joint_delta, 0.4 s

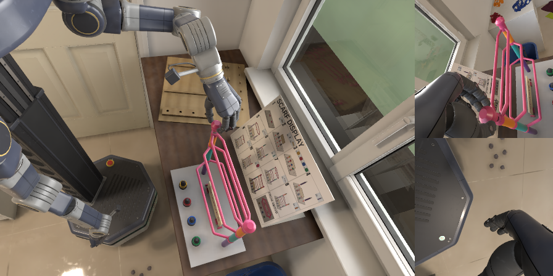R joints 68 1 -67 17 -13 -38 31, 66 -224 464, -81 12 -58, 50 -38 -78, 96, tips 15 -12 123, 21 106 124, 4 106 125, -13 107 122, -28 104 102. L joints 31 78 -64 102 63 -86 30, 501 56 1118, 0 0 -100, -85 53 0, 23, tips 15 -27 124, 21 -65 125, 4 -65 126, -13 -58 122, -27 -60 110. Torso joints 636. Base. Camera 496 -329 1656, -1 53 -85, 97 22 12

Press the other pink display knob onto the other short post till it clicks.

R501500500500499500500500t500500500 L506493492514481508503485t500485496i499508498m500507498r500500500l500500500 B500500500
